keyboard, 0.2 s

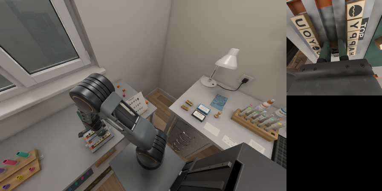R -303 709 271, -1 100 0, -69 -1 73, 23. Base. Camera 742, 0 75 66, 100 0 0

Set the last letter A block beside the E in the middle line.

> z15
